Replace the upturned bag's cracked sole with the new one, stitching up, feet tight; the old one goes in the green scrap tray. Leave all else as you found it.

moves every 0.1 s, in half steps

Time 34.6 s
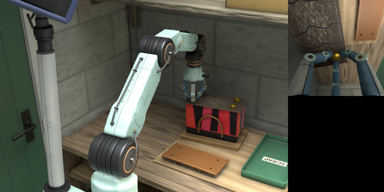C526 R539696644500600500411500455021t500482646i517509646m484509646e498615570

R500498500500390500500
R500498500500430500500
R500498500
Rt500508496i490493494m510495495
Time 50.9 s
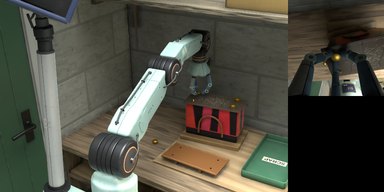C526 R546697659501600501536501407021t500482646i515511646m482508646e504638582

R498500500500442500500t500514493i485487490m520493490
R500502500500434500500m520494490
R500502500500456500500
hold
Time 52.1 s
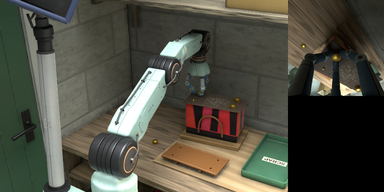C526 R546697658500600501598500480021t500482646i516510646m484509645e504638582

R500500500500390498500
R500500500500388500500
R500500502500388500500
R500500502500388498500t500512494i485488491m518493491
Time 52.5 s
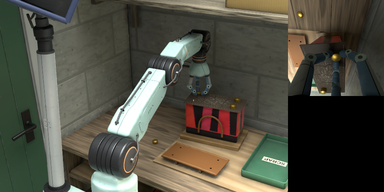C526 R546697658500600501581499558021t500482646i516510646m484509646e504638582

R500500502500388498500
R500500502500388500500
R500500502500390500500
R500500502500388498500
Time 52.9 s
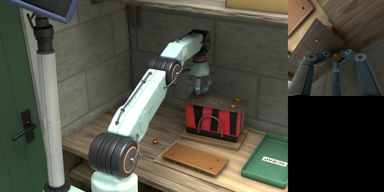C526 R546697658500600501522499598021t500482646i516509646m484509646e504639582

R498500502500388498500
R498500502500386500500
R500500500500388500500
R500500500502388500500
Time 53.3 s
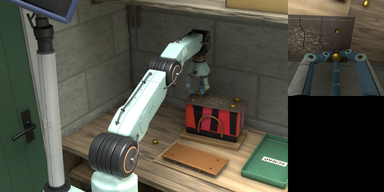C526 R546697659500600500434500575021t500482646i516509646m484510645e504640582

R498500500502390498500
R500500500500390498500
R500500500500388498500
R500500500500388500500
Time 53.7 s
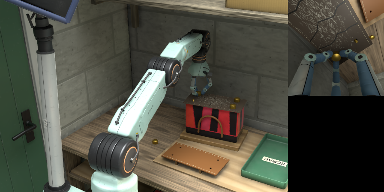C526 R546697659500600500400500503020t500482646i516509646m485510645e504639582

R500500500500390500500
R500500500500390498500
R500500500502394498500i484490491m516493492
R500500500500436500500
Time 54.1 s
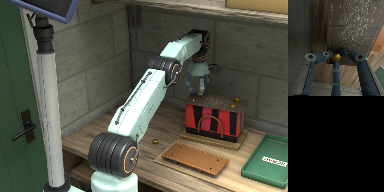C526 R546697659501600501429501429020t500482646i516509646m485510645e504638582

R502500500500478500500
hold
hold
hold
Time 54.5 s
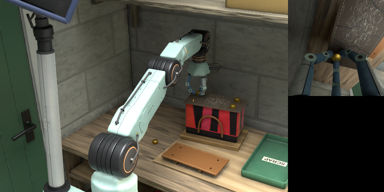C526 R546697658500600500437501423021t500482646i516509646m484510646e504639582

R500496500500502500500t500509496i488492494m512494494
R500492500500506500500t500503499i496497498m504498498
R500488500500526500500t500499500i501501500m499501500
R498488500500550500500t500497500i502502500m497502500
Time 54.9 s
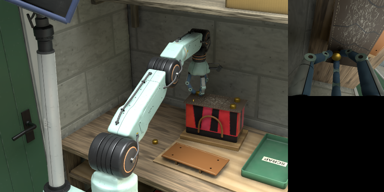C526 R546696659500600500430500428023t500481646i518510647m484511646e504639582

R498490500500580500500t500495500i503502500m496502500
R498498500500602500500t500493500i505503500m494502500
R500502500500616502500
R500500500500618502500m496501501
